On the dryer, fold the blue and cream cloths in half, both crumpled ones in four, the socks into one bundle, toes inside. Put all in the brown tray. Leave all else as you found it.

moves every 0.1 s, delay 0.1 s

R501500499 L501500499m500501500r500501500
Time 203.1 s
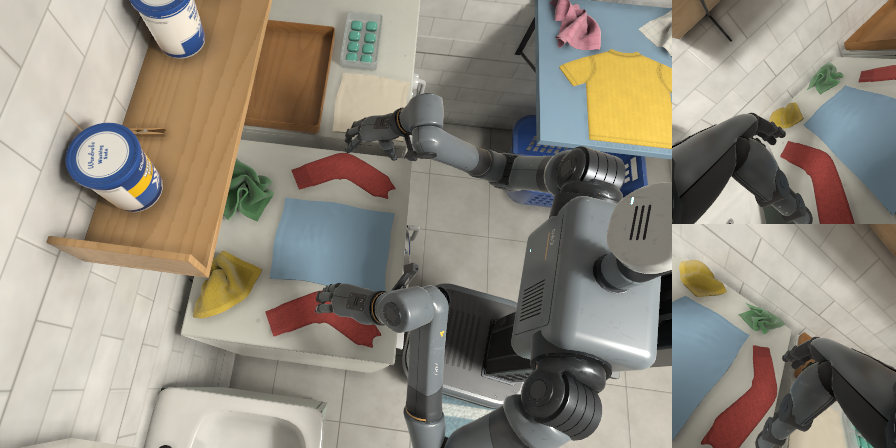C570 R522762393501600500404501528096t517487622i529606624m506607625r482607621e616772383 L507754295501600500596499472096t517513622i529394623m506393625r482393621e552756213

R492504495t500502500i500499500r500497500 L494505505t500499500i500501500r500503500
R477509488500499500500t500510503i500495502m500497501r501494500 L481513515500499500500t500490503i500505502m500503501r501506500
R467512485500498500500t500502501i500498501m500497500r500498500 L472519521500498500500t500498501i500502501m500503500r500502500
R465513484500498500500t500503501i500496501m500496500r500497500 L470520522500498501500t500496501i500504501m500505500r500503500
R467512484500498501500t500503500i499494500m500496499r500495500 L473519521500498501500t500497500i499506500r500505500
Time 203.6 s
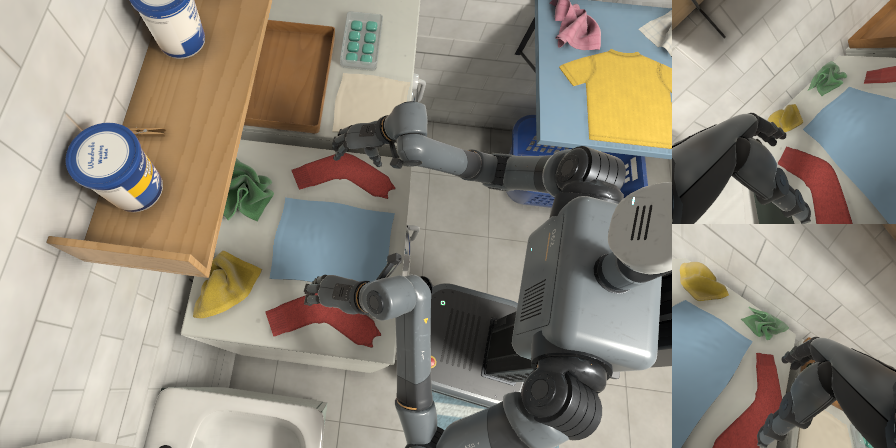C570 R512766389501600499404502527095t517492623i529603624m506604625r482603621e611771382 L499759302502600500596498474095t517508623i529397624m506396625r482397621e549755217

R470512485500498501500i500496500m500495500r500495500 L475518519500498501500i500504500m500504500
R473512486500498501500t500504500m500495500r500495500 L477517518501498501500m500505500r500505500
R473512487500498501500t500504500i500498499m500495500r500495500 L477517518501498501500t500498500i500502499m500505500r500504500
R473512487500498501500t500504500i500496500m500495500r500495500 L477518516t500493500i500504500m500505500r500505500
R474513487500498501500t500504500i500495500m500495500r500495500 L478518515500498501500t500497500i500505500m500505500r500505500
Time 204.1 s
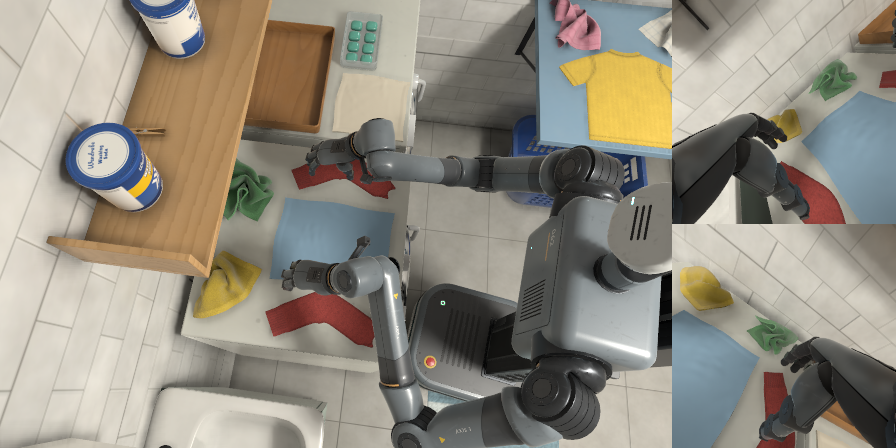C570 R495772382501600500403501523082t517498624i528596625m506597624r483595621e600768379 L485768313501600500597499477083t517503625i528404625m506403625r483405621e544755227

R477513489500498501500t500504500i500495500m500495500r500495500 L481517514500498501500t500508498i500505500m500505500r500505500
R480513491t500504500i500495500m500495500r500495500 L483516513501498501500i500505500m500505500r500505500
R482512492500498501500t500504500i500495500m500495500r500495500 L484516512501498501500t500507499i500505500m500505500r500505500
R483513492t500504500i500495500m500495500r500495500 L485517510500498501500i500505500m500505500r500505500
R484513493501498501500i500495500m500495500r500495500 L486516508500498501500i500505500m500505500r500505500e492492518
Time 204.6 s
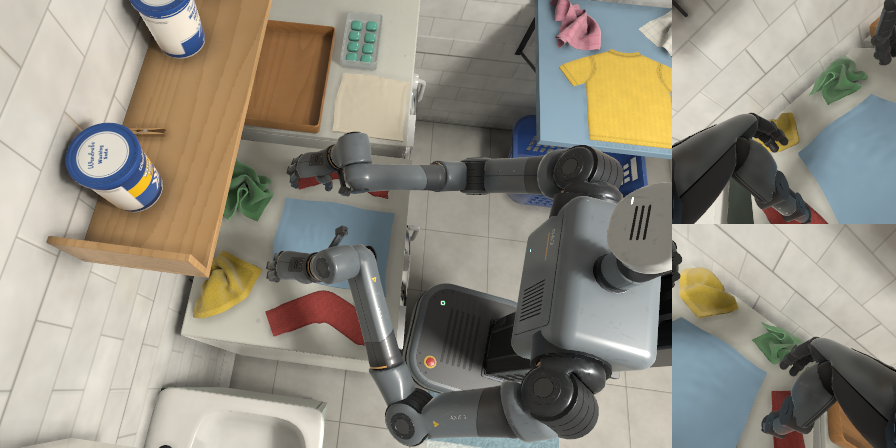C570 R482779377501600500402501519068t517504624i527588625m506589625r484587621e593765377 L474777321501600500598499481081t517509623i527412625m506411625r484413621e542754235

R486513495501498501500t499504500i500495500m500495500r500495500 L488516506500498500500i500505500m500505500r500505500
R489513496500498500500t499509500i500495500m500495500r500495500 L490516505501498500500i500505500m500505500r500505500
R492513498500498500500t500509500i500495500m500495500r500495500 L492515504i500505500m500505500r500505500
R493513499t500503500i500495500m500495500r500495500 L494515503500499501500i500505500m500505500r500505500
R494513500t500503500i500495500m500495500 L495515502i500505500m500505500r500504500
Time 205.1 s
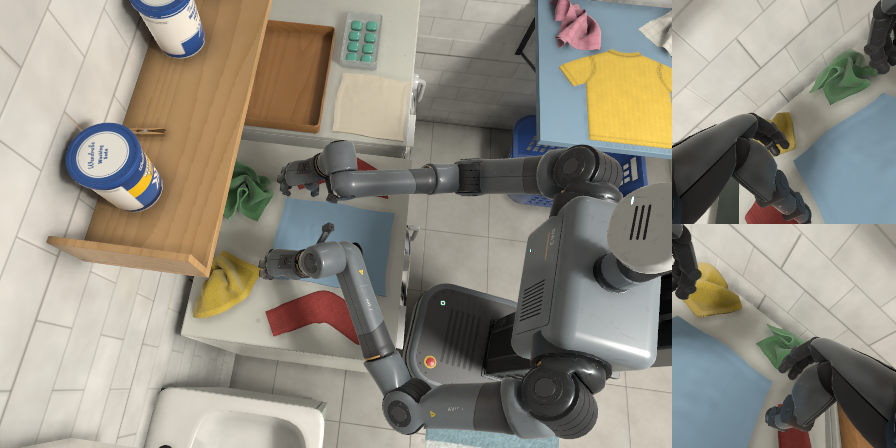C570 R475786375501600500401500516051t517514624i527581625m506582625r484580621e588763375 L467786325500600500599500484073t517509623i527419625m506419625r484420621e541753241

R495513500t500503500i500495500m500495500r500496500 L495515501i500505500m500505500r500504500
R496514500m500495500 L495515500t500489502m500502499r500504500
R496514500t500504500i500497500m500496500r500497500 L496514500t500480503i499507499m500503499
R496514500m500499500r500496500 L497514500t500494500i500503500m500504500r500502500
R497513500t501511498i499493499m500497499 L498514500t500496499i500502500r500502500
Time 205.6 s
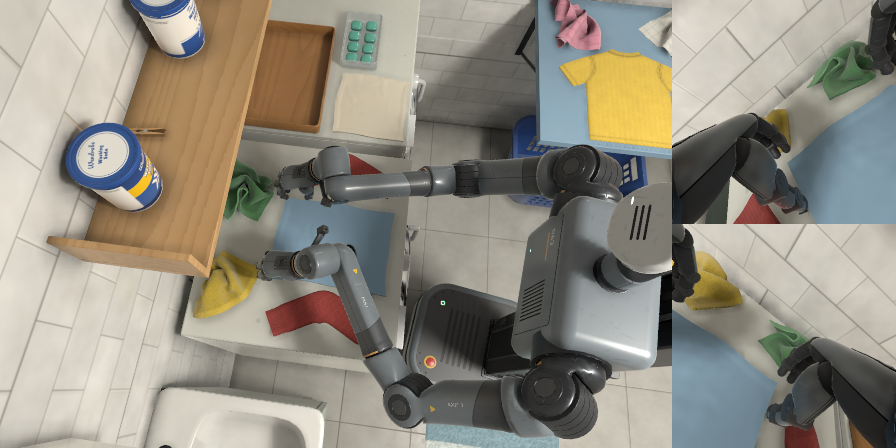C570 R471793375500600500401500516041t517517624i526575625m506574625r485575621e587762374 L464793326500600500599500484054t517496625i526427624m506425624r485426621e541754243

R498514500t500502500i500497500m500497500 L498514499t500497498i500501500m500503500r500503500
R499514499t500503500m500499500r500498500 L499514498t500493499i500502500m500503500r500503500
R500514499t500509498i500496499m500497499 L500513498t500490499
R501510499t500502500i500499500m500498500 L501510498t500487500
Rt500506499i500496499m500498500 Lt500486500
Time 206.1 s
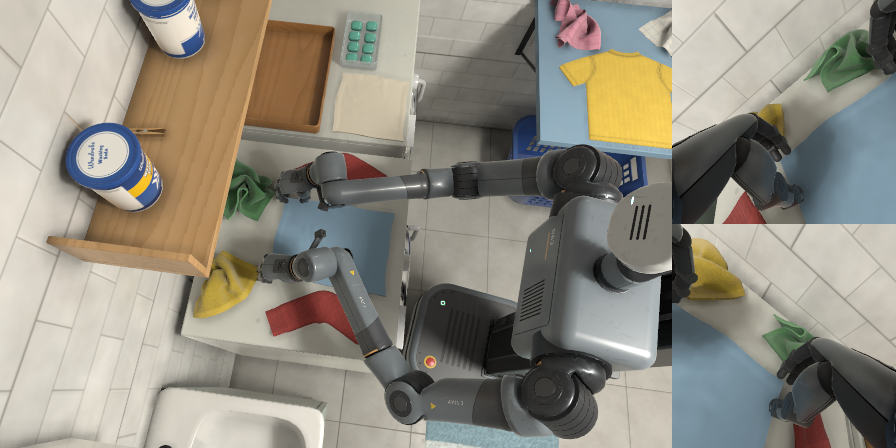C570 R470800376500600500401500516027t517527623i526569624m506571624r485571621e586762372 L462801325500600500599500484042t517488623i526429625m506429624r485429621e542755245

R503501499t501512497i499492498m500496499 Lt500492499i500505499m500503499
Rt500497501i500501501m500500501 Lt500499500i500501500m500501500
Lt500499500
Lt500488498i500504499m500502499
Ri500502500 Lt500498500i500499500m500499500
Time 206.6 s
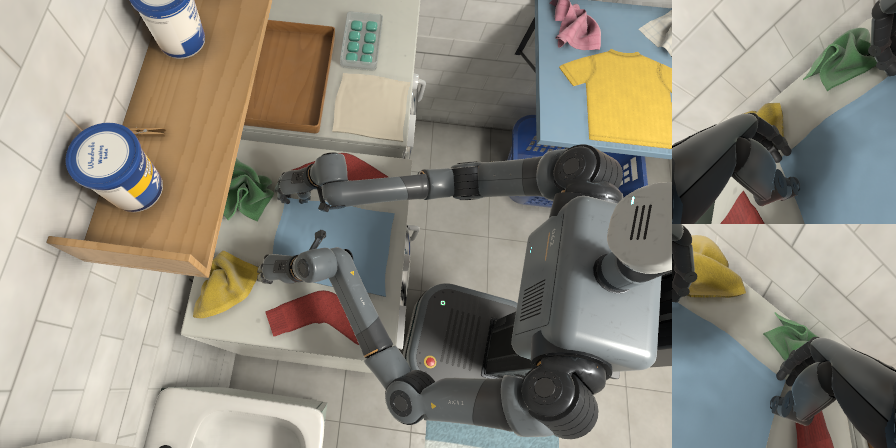C570 R470801376500600500401500516027t517526623i525569625m506570625r485571621e586763372 L463801326500600500599500484031t517479623i526431624m506431624r485429621e542755245

L502501498t500496500i500501500m500501500
R502500498 Lt500504501i500496501m500498501
hold
hold
L502500499
hold
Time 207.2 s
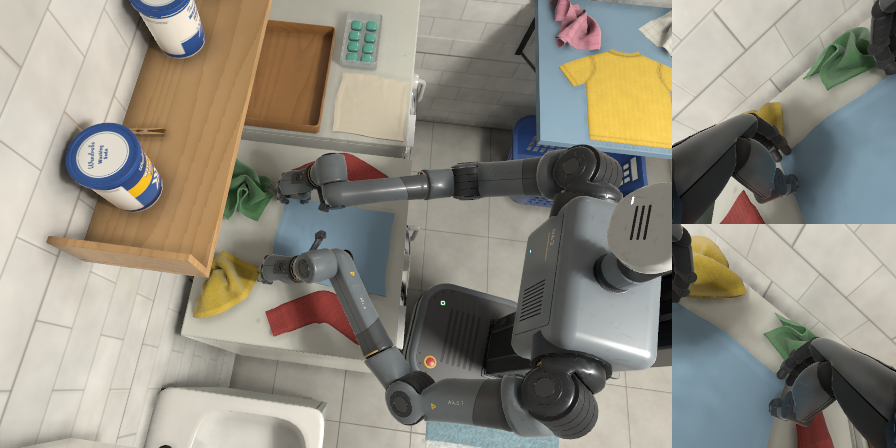C570 R470801375500600500401500516030t517524624i526570625m506570625r485571621e586763372 L463801325500600500599500484029t517476623i526430625m506430624r485429621e543755245

R500502499 L501502499
R499504498 L500504499
R498505498 L500505500
R498506498 L500506500
R498506498 L500506500
R499505498 L500505499
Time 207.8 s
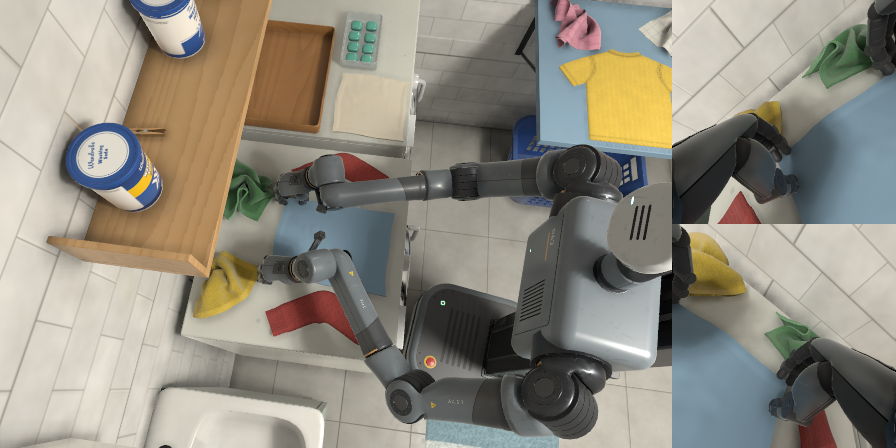C570 R468803375500600500401500516030t517524624i526570625m506570625r485571621e585762371 L462803326500600500599500484029t517476623i526430625m506430624r485429621e543756245

hold
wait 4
R501502499
hold
Rt500499499
Rm500500499 Lt499501501
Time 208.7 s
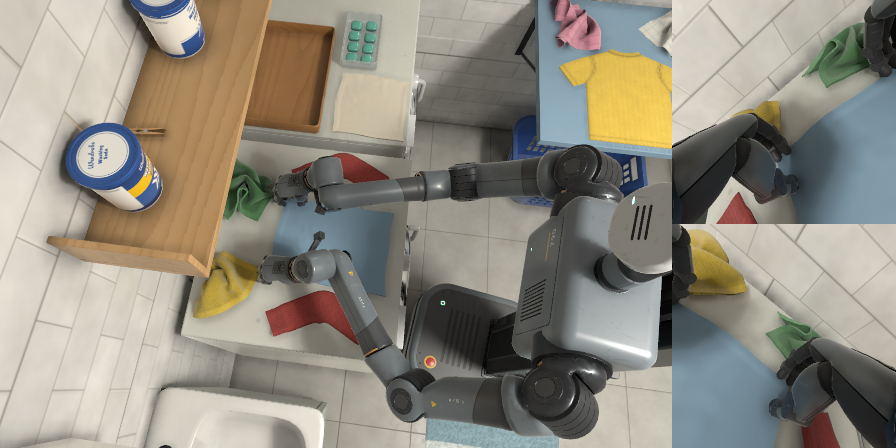C570 R468804375500600500401500516030t517523623i526570625m506570625r485571621e584761371 L462804326500600500599500484030t517476623i526430625m506430624r485429621e543756246

hold
Ri500501500 Lm500499501
R502502499 L501503499
R502503499t500503500i500498500r500495500 L501505499
R502504499t500508499i500495499m500498500r501494500 Lt500501500m500499500
Rt501513497i499492498m500497499 L502505498
R501503499t501511498m500496500r500497500
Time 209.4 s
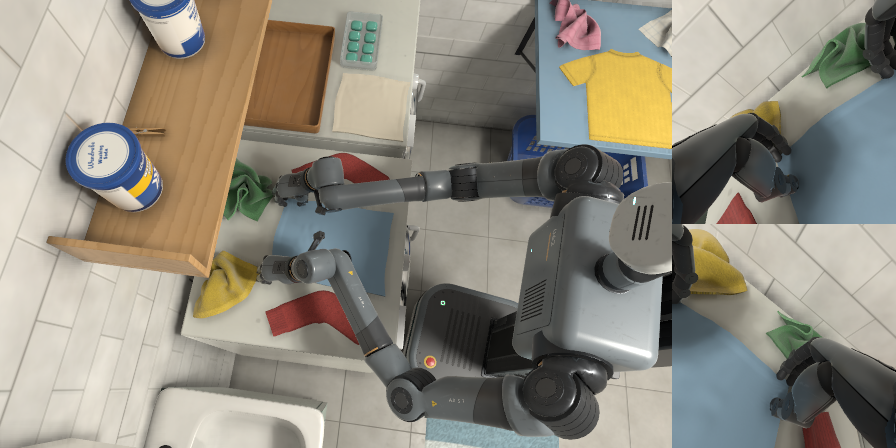C570 R468805375500600500401500516024t517527622i525567624m506569624r486566621e584762371 L462804326500600500599501484030t516476624i526430625m506430625r485429621e543755246

Rt501504500i500497500r500498500
Rt500497502i500501501m500499501r500498500
Ri500501501r500497500 Lt500499500
Rr500499500 Lt501495499i500502500m500501500r501506500
Rt499496501i500502501r500502500 Lt501488497i500506499m500503499
Rt499494501i500504501m500501500r500505500 Lt502481495i499510498m500505498
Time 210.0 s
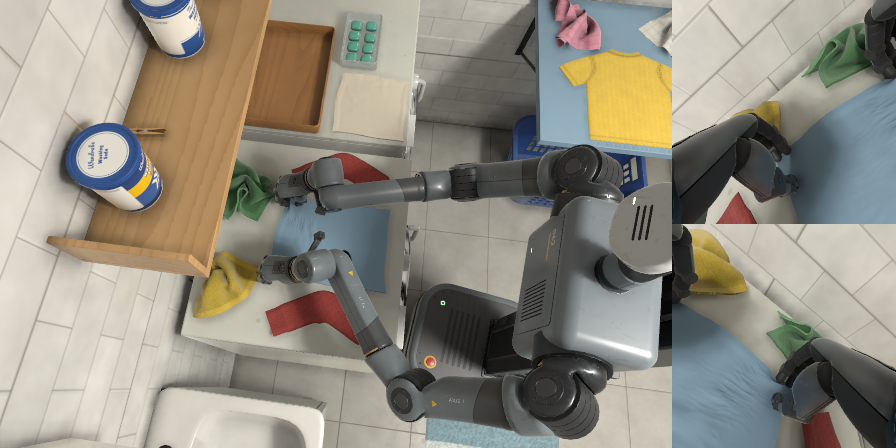C570 R468805375500600501401500516016t517532622i525563624m506566624r486562621e584762371 L462804326500600500599501484029t516476624i526430625m506430625r485431621e543756246

Rt499497501i500502501r500503500 Lt502483495i499509497m500505498r500502500
Rt500498501m500499501 Lt502480492i499512496m500507498r500502500
Rm500500501r500497500 Lt501486494m500506499r500503500
Rt500505499i500497499m500498500r500494500 Lt501491497i499507499
Rt501509498i500495499m500497499 L501502499t501494498i500506499m500502500r500502500
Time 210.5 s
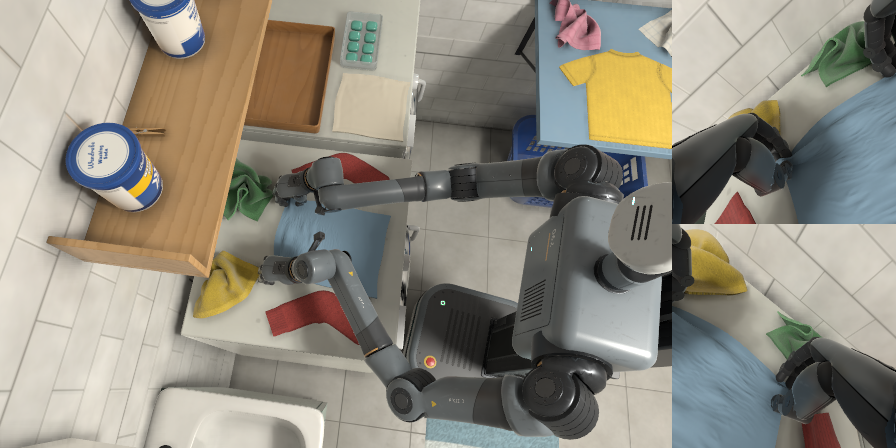C570 R467804375500600500401500516019t517530623i525564625m506566625r486565621e584762371 L462805326500600500599501484002t518457619i525439622m506438622r486437621e543756246

Rt501515495i499491497m500495498 Lt501489496i499510498m500504500r500502500
Rt502519493i499489497m500495498 Lt501489496r500503500
Rt502521491i499488496m500494498r500499500 Lt502484494i499512496m500506499
Rt502518492i499489496m500495498r500499500 L502502498t502483492i499513495m500506498r500503500
R502502499t503519492i499488496m500495499r500498500 Lt502482492i499514495m500507498
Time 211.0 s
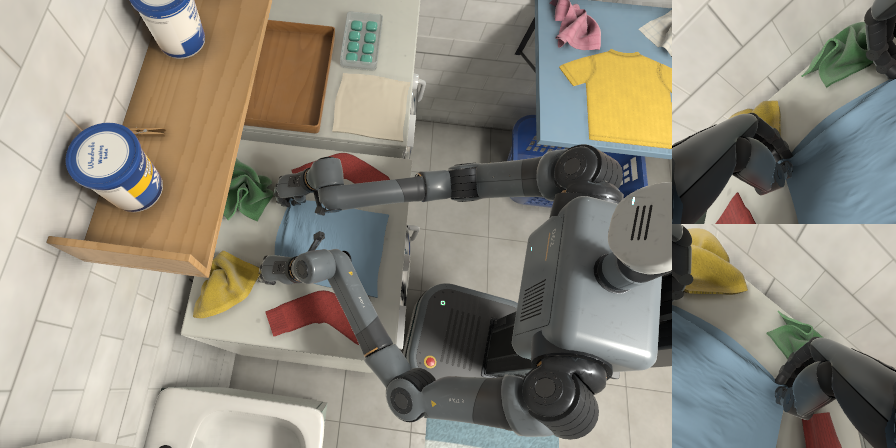C570 R468805375500600500401500516001t517542620i525558623m506560623r486560621e584762371 L461804326499600500599501484000t518457620i525440623m506440623r486441621e543756246

Ri499487495m500495499r500498500 Lt502481492r500502500
Ri499486495m500494499r500498500 L501502499t502481491
Rt503520491i499485495m500493498r500497500 Li499516494m500507497r500502500
Lt502480490m500508497
Rt503521490i499484494r500498500
Rm500493498r500498500 Lr500501500
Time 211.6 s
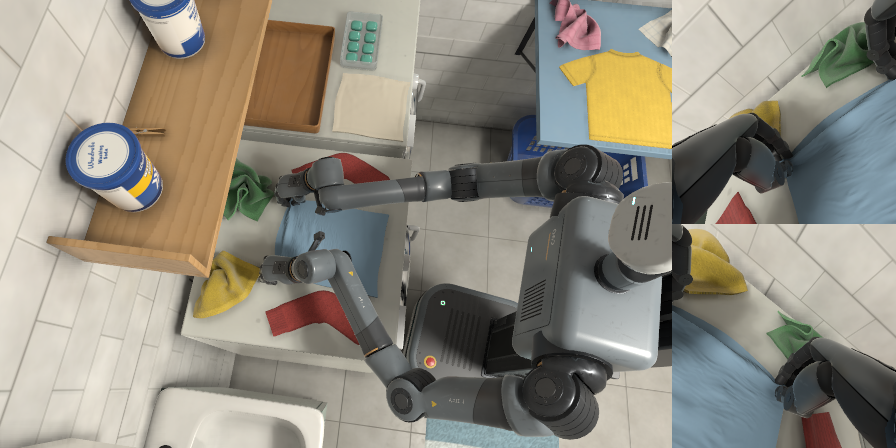C570 R468805375500600500401500516000t517543621i525558624m506559624r487556621e584762371 L462804326499600500599501484000t518456620i525440624m506441624r487444621e543756246

Ri499484493m500493497
Rt503522490
Rm500492497
Ri499483493 Li499517494
Rt503522489
Rr500499500 Lm500508497r500501500
Lt503479490
Lt503478490
R502502500 L502502498i499517493m500508497
R503497499 L503496498r500501500
R505491499500500501500 L504491498m500509496
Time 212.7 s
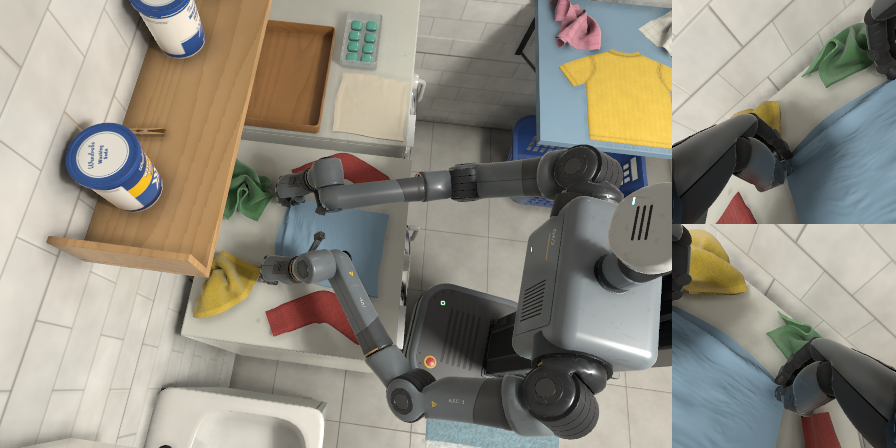C570 R468804375500600500401500516000t517543621i525558624m506559624r487553621e584762371 L462804326500600500599501484000t518456621i525440625m506441624r487446621e543756246

R507487499 L506487498500500501500t503478489i499518493e493493502
R508485498500500501500 L508485498
R510485498500500502500 L510485498500500502500
R511485498 L511486498500500502500
R512486498501500502500 L512486498500500502500
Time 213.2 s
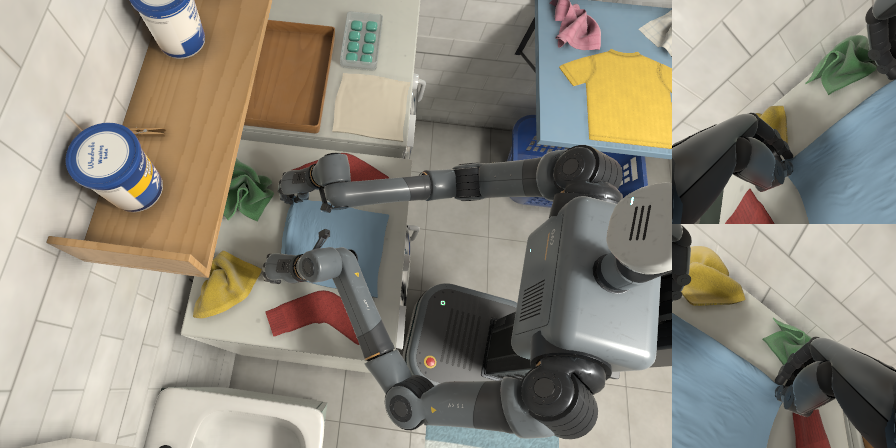C570 R471797374497600500401497516000t517543621i525558624m506559624r487553621e588764372 L465797325497600500599503484000t518456621i525440625m506442624r487447621e542755242

R513485497501500503500 L513485497500500502500
R516487496500499503500 L515486496501500503500
R517486496500499503500 L517486496501500503500
R519487496501500503500 L519487496500500503500
R521488496501500503500 L520488496500500504500
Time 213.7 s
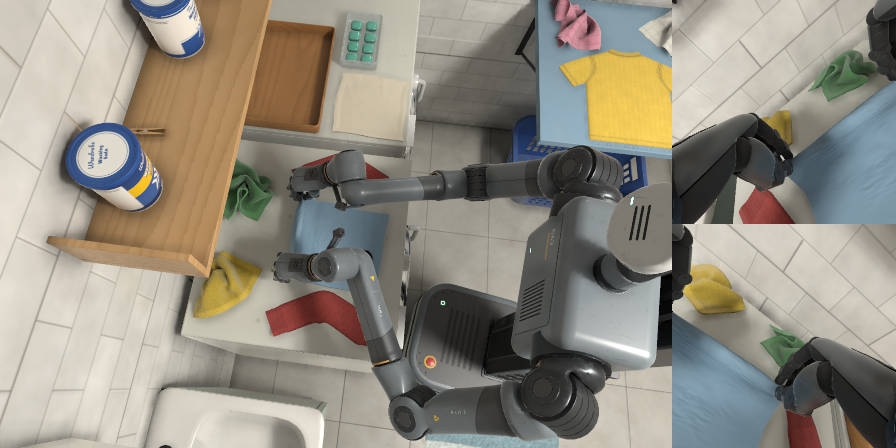C570 R478789373492600501402492516000t517543621i525558624m506559624r487553621e595768373 L472789324492600502598508485000t518456621i525440625m506442624r487447621e544757237

R523490495501500504500 L521490496501500504500
R524490495501500504500 L523491496501501504500
R525492494501500504500 L525492495500501505500e503501494
R526494494501500505500 L525494495500500505500e503501493
R526496494501500505500 L526496495501500505500e505503494
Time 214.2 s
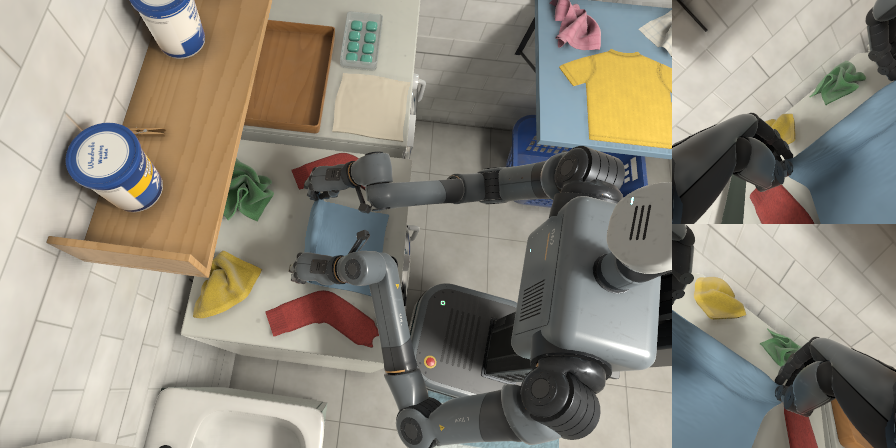C570 R490783371484599503403483516000t517543621i525559624m506559624r487553621e606773373 L483783321484599503597517484000t518456621i525440625m506442624r487447621e548760231

R527498495501500505500t503522489 L526498495501500505500e506504494
R527500495501500505500e520504502 L527500495500500505500
R528502494501500505500 L527501495500500505500
R527503494501499505500 L526503495501500505500
R526506495501499504500 L526506495501501505500
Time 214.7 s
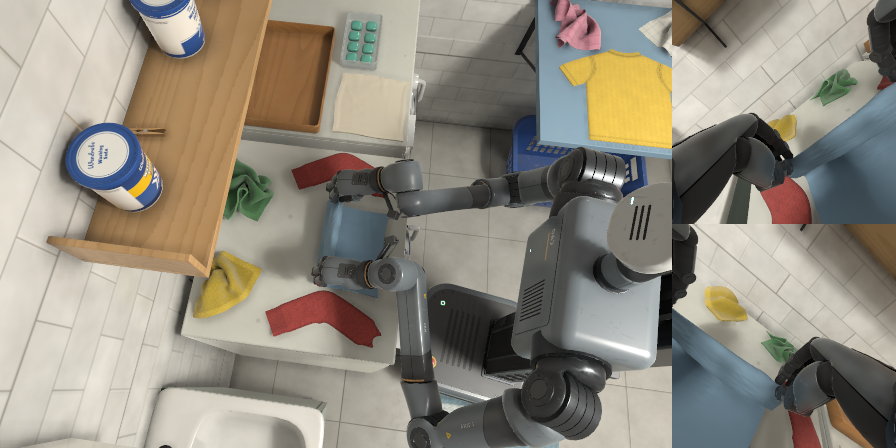C570 R504782368474596504405473516000t517543621i525559624m506559624r487553621e623778373 L497782319474596504595526485000t518456621i525440625m506442624r487447621e554763225

R525508495501500504500 L524508495500500504500
R524509495501500504500 L523509495500500504500
R522511495500500504500 L522510496500500504500
R521512496500500504500 L521512495500500504500e504501495
R520513496501500504500 L519513496501500504500
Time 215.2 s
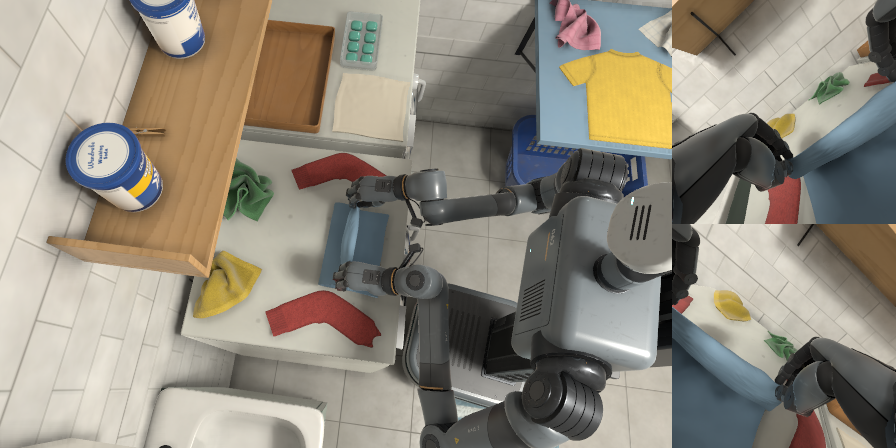C570 R516786366466594505407466515000t517543621i525559624m506559624r487553621e640779369 L508786317466594505593534485000t518456621i525440625m506442624r487447621e561767221

R518514496501500503500 L516514496501501503500
R515515496500500503500 L514514497500501503500
R513515497 L514515497500500502500
R512515497501500502500 L512515497500500502500
R511515497501500502500 L510515497500500502500r500501500
